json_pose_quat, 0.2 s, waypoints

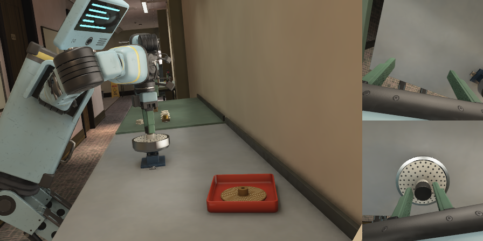R 345 -327 119, 0 -1 -100, 7 -100 1, 42. L 432 15 204, 0 0 -100, 0 -100 0, 110. Base. Camera 165 -1435 333, 25 95 -17, 96 -27 -9
{"right": {"position": [0.345, -0.327, 0.119], "rotation": [0.004, 0.999, 0.034, 0.002], "gripper": 0.042}, "left": {"position": [0.432, 0.015, 0.204], "rotation": [0.000, 1.000, 0.001, 0.000], "gripper": 0.110}, "base": [0.000, 0.000, 0.000]}

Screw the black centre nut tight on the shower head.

{"right": {"rotation": [0.004, 0.996, 0.093, 0.001]}}
